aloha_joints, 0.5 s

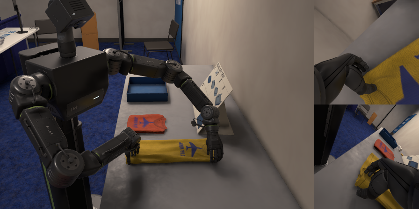R joints 58 17 -97 106 81 -55 -43, 268 88 22, -1 0 -100, -60 80 0, 45, tips 12 10 104, 17 68 105, 3 68 105, -11 65 102, -24 68 92. L joints 64 57 -90 75 109 -35 -46, 560 311 22, 0 0 -100, -68 73 0, 45, tips 13 -10 104, 17 -68 105, 3 -67 105, -11 -67 102, -23 -69 92. Torso joints 748. Base. Camera 933 -640 808, -51 72 -46, 82 58 1
[1.122, 0.994, -1.567, 1.311, 1.908, -0.616, -0.801, 0.56, 0.013, -0.010, 0.104, 0.017, -0.068, 0.105, 0.003, -0.067, 0.105, -0.011, -0.067, 0.102, -0.023, -0.069, 0.092, 1.012, 0.294, -1.687, 1.851, 1.406, -0.960, -0.755, 0.56, 0.012, 0.010, 0.104, 0.017, 0.068, 0.105, 0.003, 0.068, 0.105, -0.011, 0.065, 0.102, -0.024, 0.068, 0.092, 0.748, 0.000, 0.000, 0.000]

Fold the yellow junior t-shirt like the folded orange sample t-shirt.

[1.150, 0.988, -1.597, 1.313, 1.914, -0.612, -0.788, 0.55, 0.013, -0.011, 0.104, 0.017, -0.068, 0.106, 0.003, -0.068, 0.105, -0.010, -0.068, 0.102, -0.023, -0.069, 0.091, 1.018, 0.306, -1.680, 1.859, 1.417, -0.966, -0.761, 0.55, 0.013, 0.011, 0.104, 0.017, 0.068, 0.105, 0.003, 0.069, 0.104, -0.010, 0.068, 0.102, -0.024, 0.070, 0.092, 0.747, 0.000, 0.000, 0.000]
